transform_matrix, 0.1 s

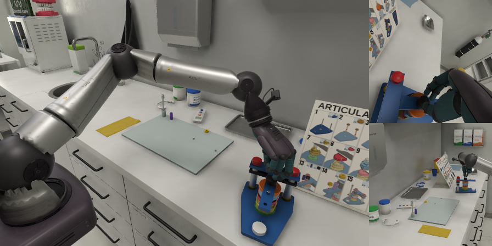R 497 -377 155, 0 1 -100, -23 -97 -1, 10, tips 15 36 124, 24 62 126, 6 60 125, -10 40 66, -21 39 60. Base. Camera -4 -484 549, 68 56 -48, 63 -77 -1
matrix: 0.973 -0.229 -0.003 0.497 -0.229 -0.973 0.013 -0.377 -0.006 -0.012 -1.000 0.155; gripper: 0.010; thumb: 0.015 0.036 0.124; index: 0.024 0.062 0.126; middle: 0.006 0.060 0.125; ring: -0.010 0.040 0.066; little: -0.021 0.039 0.060
base: 0.000 0.000 0.000

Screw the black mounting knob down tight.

matrix: 0.938 0.347 0.000 0.496 0.347 -0.938 0.002 -0.377 0.000 -0.002 -1.000 0.157; gripper: 0.008; thumb: 0.015 0.035 0.124; index: 0.024 0.059 0.126; middle: 0.007 0.058 0.125; little: -0.021 0.039 0.059
